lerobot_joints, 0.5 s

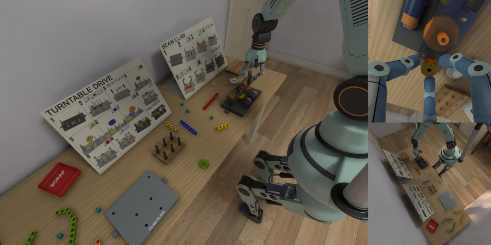R joints 29 21 117 9 33 -33, 351 -208 818, 0 0 -100, 100 -6 0, 32, tips 0 -24 147, 21 12 146, -21 12 147. Torso joints 193. Base. Camera 95 562 1355, 46 -46 -76, -76 -65 -6
{"j1.pos": 28.9, "j2.pos": 21.3, "j3.pos": 116.9, "j4.pos": 9.3, "j5.pos": 32.7, "j6.pos": -33.2, "grip.pos": 23, "thumb_x.pos": 0.0, "thumb_y.pos": -24.1, "thumb_z.pos": 146.8, "index_x.pos": 21.2, "index_y.pos": 11.9, "index_z.pos": 146.4, "middle_x.pos": -20.9, "middle_y.pos": 12.2, "middle_z.pos": 146.7, "t1.pos": 192.8, "forward.pos": 0.0, "left.pos": 0.0, "turn_left.pos": 0.0}

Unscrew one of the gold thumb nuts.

{"j1.pos": 28.9, "j2.pos": 21.2, "j3.pos": 117.2, "j4.pos": 9.4, "j5.pos": 32.3, "j6.pos": 29.8, "grip.pos": 23, "thumb_x.pos": 0.0, "thumb_y.pos": -24.0, "thumb_z.pos": 146.8, "index_x.pos": 21.2, "index_y.pos": 12.0, "index_z.pos": 146.4, "middle_x.pos": -20.8, "middle_y.pos": 12.1, "middle_z.pos": 146.8, "t1.pos": 192.8, "forward.pos": -0.1, "left.pos": 0.0, "turn_left.pos": 0.0}
